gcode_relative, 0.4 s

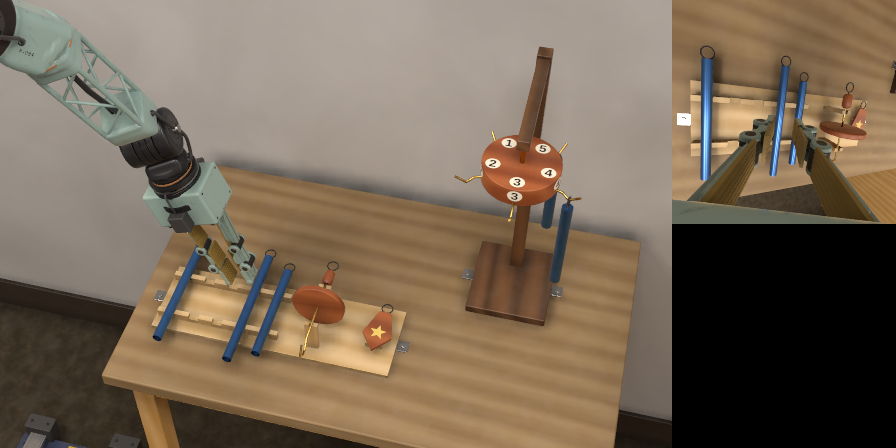R 752 -478 829, 3 -34 -94, -1 -94 34, 32. Camera -459 -1064 2414, 64 21 -74, 27 -96 -3

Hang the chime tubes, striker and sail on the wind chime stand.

G91 G1 X-0.5 Y4.5 Z-11.1 A-0.8 B1.0 C0.6 S32.3
